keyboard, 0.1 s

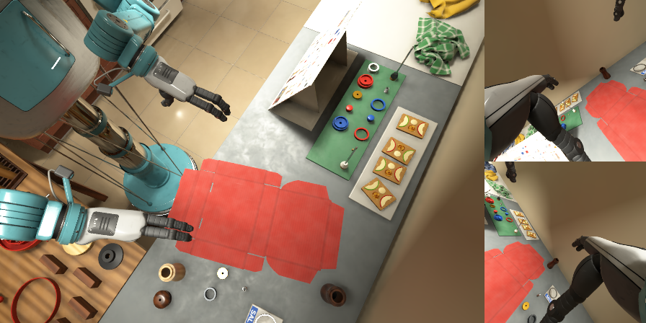R -229 549 71, 21 98 -2, 97 -21 -11, 96, tips 15 -36 106, 21 130 107, 4 130 108. L -161 549 333, 19 98 -8, -90 21 38, 96, tips 16 36 106, 21 -130 107, 4 -130 108. Base. Camera 984, -9 93 35, 100 10 0

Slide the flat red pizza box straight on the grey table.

R> f9 L> f9
